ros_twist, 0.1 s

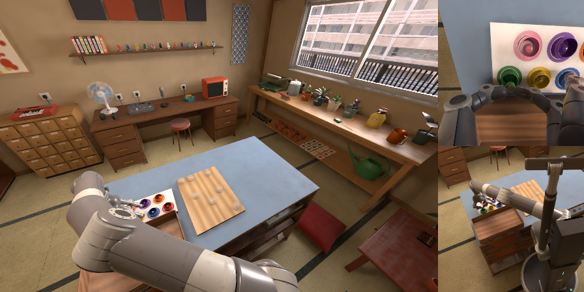R 536 526 81, -1 -3 -100, 18 -98 3, 12, tips 0 -20 158, 30 111 168, 0 16 160, -30 111 167. Base. Camera 24 136 853, 77 -20 -61, -25 -97 0

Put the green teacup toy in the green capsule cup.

twist: {linear: {x: -0.003, y: -0.003, z: -0.021}, angular: {x: 0.00, y: 0.00, z: 0.00}}
gripper: {position: 0.000}
thumb: {thumb_x: 0.000, thumb_y: 0.000, thumb_z: 0.000}
index: {index_x: 0.000, index_y: 0.000, index_z: 0.000}
middle: {middle_x: 0.000, middle_y: 0.000, middle_z: 0.000}
ring: {ring_x: 0.000, ring_y: 0.000, ring_z: 0.000}
cmd_vel: {linear: {x: 0.000, y: 0.000}, angular: {z: 0.00}}
